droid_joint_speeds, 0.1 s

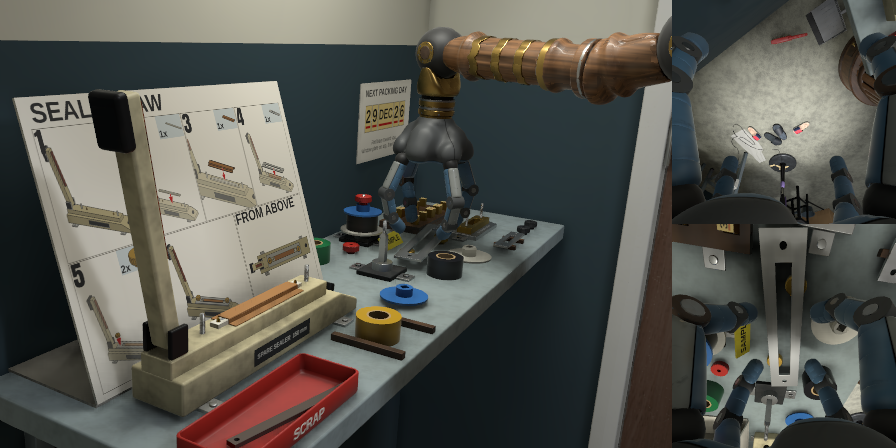R joints 8 -1 24 93 1 -91 -162, 460 -483 53, 0 0 -100, -65 76 0, 85, tips 0 -53 179, 52 0 179, 0 52 179, -53 0 179. L joints -31 51 80 91 -50 -98 37, 679 408 285, 0 0 -100, 0 -100 0, 195, tips 0 110 179, 110 0 179, 0 -110 179, -110 0 179. Torso joints 698. Base. Camera 270 694 365, 28 -92 -26, -95 -30 5

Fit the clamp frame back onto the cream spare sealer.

[0.01, 0.02, 0.00, -0.21, -0.01, 0.20, -0.01, 0.56, 0.000, 0.000, 0.000, 0.000, 0.000, 0.000, 0.000, 0.000, 0.000, 0.000, 0.000, 0.000, 0.00, 0.00, 0.00, 0.00, 0.00, 0.00, 0.00, 0.00, 0.000, 0.000, 0.000, 0.000, 0.000, 0.000, 0.000, 0.000, 0.000, 0.000, 0.000, 0.000, 0.000, 0.000, 0.000, 0.00]
